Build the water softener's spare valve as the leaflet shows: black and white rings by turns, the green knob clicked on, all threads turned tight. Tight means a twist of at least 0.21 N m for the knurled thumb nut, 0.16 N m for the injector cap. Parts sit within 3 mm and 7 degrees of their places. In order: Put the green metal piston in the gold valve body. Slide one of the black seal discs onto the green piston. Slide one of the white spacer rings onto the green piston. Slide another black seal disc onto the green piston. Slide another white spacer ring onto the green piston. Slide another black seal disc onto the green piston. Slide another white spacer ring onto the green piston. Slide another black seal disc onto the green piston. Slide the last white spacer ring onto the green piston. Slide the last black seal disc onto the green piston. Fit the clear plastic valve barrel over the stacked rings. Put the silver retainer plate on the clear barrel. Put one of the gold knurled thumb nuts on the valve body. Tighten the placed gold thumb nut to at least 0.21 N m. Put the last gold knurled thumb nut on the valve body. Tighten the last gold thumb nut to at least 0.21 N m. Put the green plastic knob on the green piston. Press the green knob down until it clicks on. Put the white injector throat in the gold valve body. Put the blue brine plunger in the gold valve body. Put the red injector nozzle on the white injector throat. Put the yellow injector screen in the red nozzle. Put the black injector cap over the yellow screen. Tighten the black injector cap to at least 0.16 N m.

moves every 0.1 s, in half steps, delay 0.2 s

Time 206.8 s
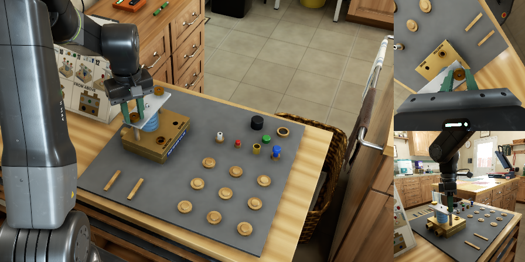C545 R458680442500600500404500473027e440552383

R500500500500602500500
R500500500500602500500
R500500500500604500500
R500500500500604500500
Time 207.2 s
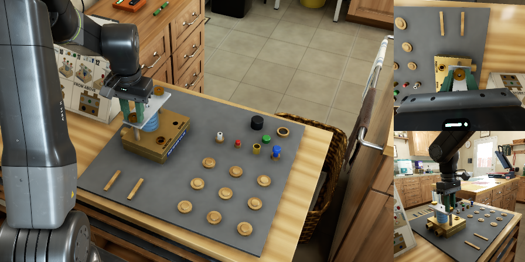C545 R458680442500600500413500549027e440552383

R502500501500602500500
R502500501500602500500
R502500499500602500500
R502500499500602500500
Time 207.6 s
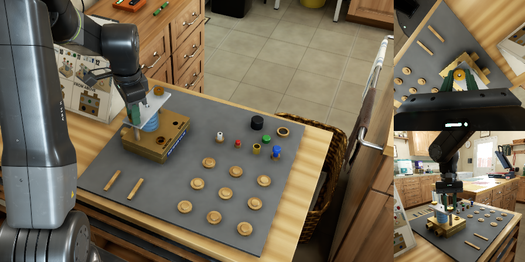C545 R458680442500600500473500596027e440552383

R502500499500604500500
R502500499500604500500
R502500499500602500500
R501500498500602500500
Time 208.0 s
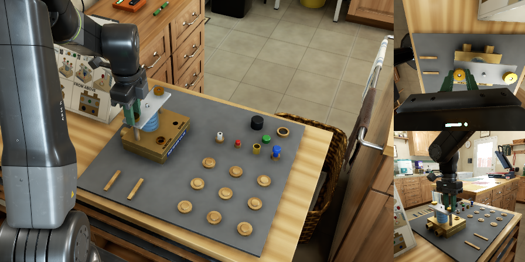C545 R458680442500600500549500587027e440552383

R501500498500604500500
R501500498500596500500
R501500498500558500500
R501500498500520500500
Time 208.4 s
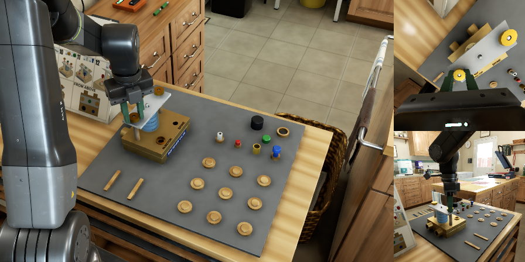C545 R458680442500600500597500524027e440552383

hold
hold
R501500498500500500511
hold
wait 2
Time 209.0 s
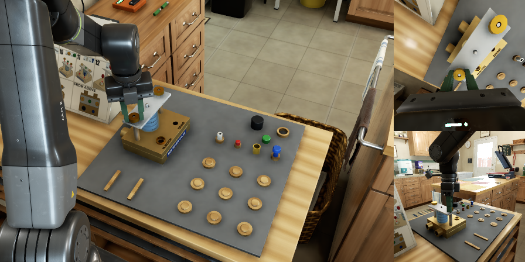C545 R458680442500600500598500520035e440552383

R501498498500492500500
R501498498500456500500
R501498498500418500500
R501500498500402500500
